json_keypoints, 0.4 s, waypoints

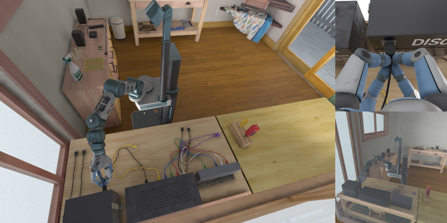R 413 731 161, 5 75 -66, 67 -51 -53, 3, tips 0 -13 154, 17 0 156, 0 9 153, -10 0 153. Base. Camera 179 956 1083, -20 -54 -82, -96 26 7
{"arm": {"points": [407.6, 641.4, 240.8, 405.4, 737.1, 167.5, 420.8, 725.3, 155.3], "thumb": [0.0, -13.0, 153.8], "index": [17.1, 0.0, 156.3], "middle": [0.0, 8.8, 152.7], "ring": [-10.3, 0.0, 152.9]}, "base": [0.0, 0.0, 0.000]}

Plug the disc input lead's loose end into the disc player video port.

{"arm": {"points": [403.8, 649.5, 239.3, 400.1, 744.9, 166.0, 413.9, 735.1, 155.2], "thumb": [0.0, -12.0, 153.3], "index": [7.1, 0.0, 150.8], "middle": [0.0, 7.8, 151.2], "ring": [-8.3, 0.0, 151.4]}}
